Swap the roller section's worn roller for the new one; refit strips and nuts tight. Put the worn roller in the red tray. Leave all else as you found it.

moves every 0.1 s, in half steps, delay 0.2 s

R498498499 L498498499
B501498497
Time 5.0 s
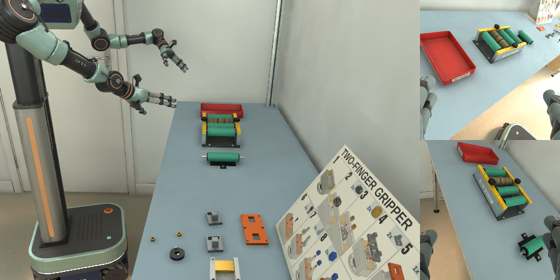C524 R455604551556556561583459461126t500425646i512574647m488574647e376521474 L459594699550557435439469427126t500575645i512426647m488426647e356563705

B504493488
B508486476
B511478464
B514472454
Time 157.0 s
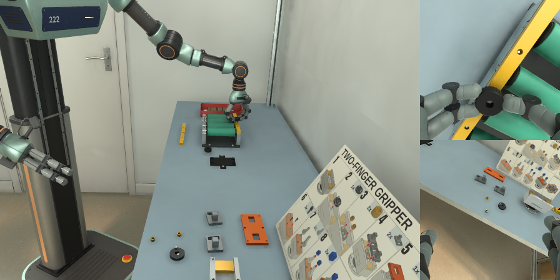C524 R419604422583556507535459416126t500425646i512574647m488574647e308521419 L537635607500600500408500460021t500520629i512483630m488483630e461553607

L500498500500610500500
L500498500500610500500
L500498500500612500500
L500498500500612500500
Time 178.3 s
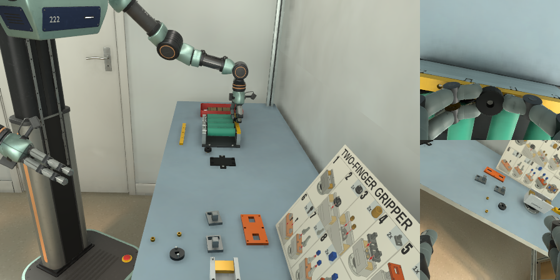C524 R419604423582556507535459416126t500425646i512574647m488574647e308521419 L537636607500600500515500401020t500521628i512484630m488483630e461553607

L498496501500600500500
L498496501500598500500
L498496501500600500500
L498496501500598500500
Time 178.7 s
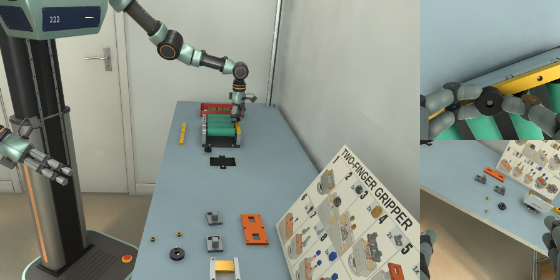C524 R419604423583556507535459416126t500425646i512574647m488574647e308521419 L537636607500600500452500412019t500520628i512484630m488484630e462553607

L498496501498596499500
L498496501498598499500
L499496502501600498500
L499496502501598498500
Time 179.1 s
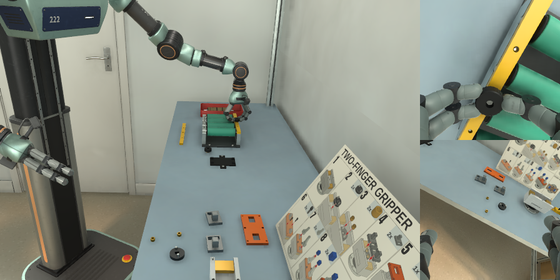C524 R419604423583556507535459416126t500425646i512574647m488574647e308521419 L537636607500600500406500467019t500520629i512484630m488484630e462553607

L498496499500596500500
L500496500500574500500
L500496500500554500500
L498496499500546500500
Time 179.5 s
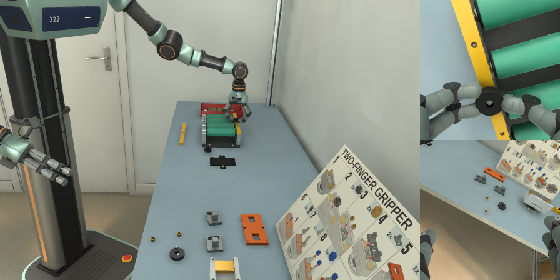C524 R419604423583556507535459416126t500425646i512574647m488574647e308521419 L537636607500600500408500539019t500520629i512484630m488484630e461553607

L498496501500544500500
L498496501500542500500
L498496499500542500500
L498496499500542500500
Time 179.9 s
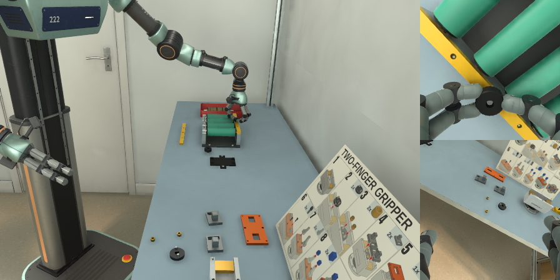C524 R419604423583556507535459416126t500425646i512574647m488574647e308521419 L537636607500600500429500570019t500520629i512484630m488484630e461553607

L498496499500542500500
L498496499500542500500
L498496499500542500500
L498496499500542500500
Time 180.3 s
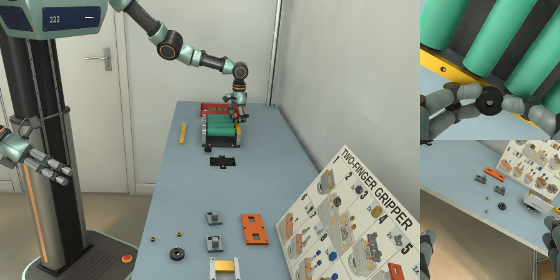C524 R419604423583556507535459416126t500425646i512574647m488574647e308521419 L537636607500600500454500589019t500520629i512484630m488484630e461553607

L498496499500544500500
L498496499500544500500
L498496499500542500500
L498496499500532500500
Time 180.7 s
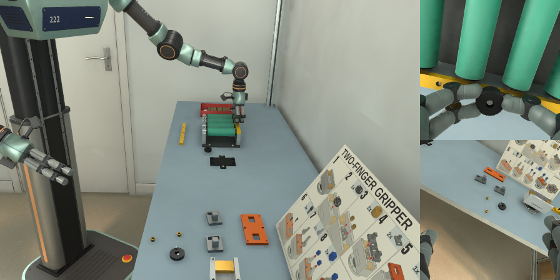C524 R419604423583556507535459416126t500425646i512574647m488574647e308521419 L537636607500600500484500599019t500520629i512484630m488484630e461553607

L498496499500520500500
L498496499500516500500
L498498499500498500500
hold
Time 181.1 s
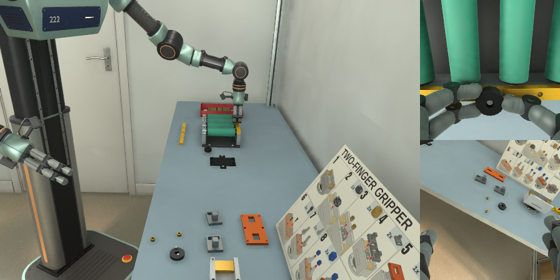C524 R419604423583556507535459416126t500425646i512574647m488574647e308521419 L537636607500600500507500600019t500520629i512484630m488484630e461553607

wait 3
Lt500485492i500513494m500512494
Lt500493497i500506498m500505498
Lt500501500i500500501m500500501
L498496499t500502500i500498500m500498500
L498488501t500502499i500497499m500497499
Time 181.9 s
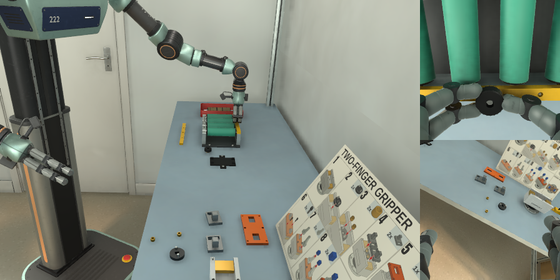C524 R419604423583556507535459416126t500425646i512574647m488574647e308521419 L537636607500600500505500600020t500520629i512483631m488484630e462553607

L498478501500502500500t500503499i500496499m500496499
L493462502500504500500t500504500i500494500m500493500
L485452502500508500500t500502500m500495500
L466464503500522500500t500500501i500497500
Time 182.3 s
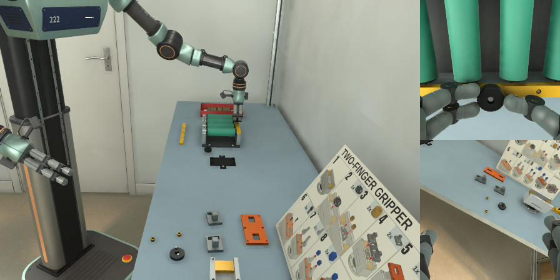C524 R419604422582556507535459416126t500425646i512574647m488574647e308521419 L537634607500600500506500600026t500524629i512481630m488481630e461553608

L441482503500540500500m500499500
L417494503499556502500
L402496501499568502500
L392498501499574504500
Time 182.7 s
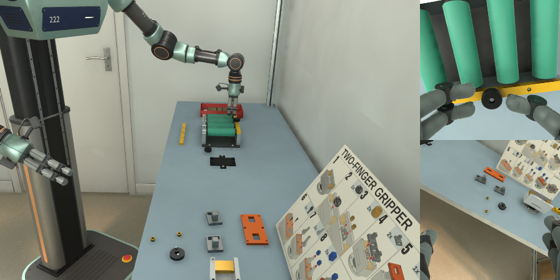C524 R419604422583556507535459416126t500425646i512574647m488574647e308521419 L530627607500600501523499597032t500526629i512476631m488476630e452555618

L390500500497574503500
L390500502497576503500
L390500502498576501500
L390500500498574501500
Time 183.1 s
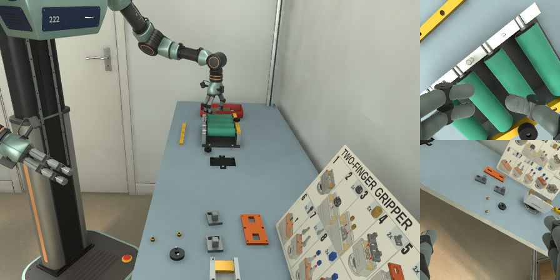C524 R419603423583556507535459416126t500425646i512574647m488574647e308521419 L508626607499600501569500573032t500525630i512476631m488476630e436553635

L397502500497572503500
L413516502497560503500
L434536501498546501500
L460558502499528502500
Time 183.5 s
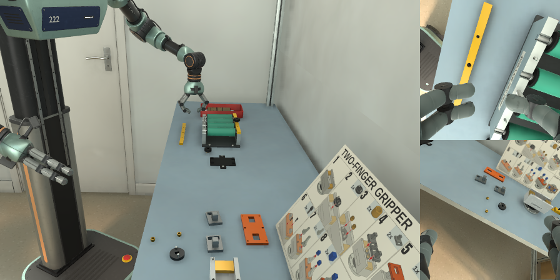C524 R419603423583556507535459416126t500425646i512574647m488574647e308521419 L484627607498600500597502524032t500525630i512476631m488476630e425540650

L483568502499512502500
L494558500
L498538499
L498518499
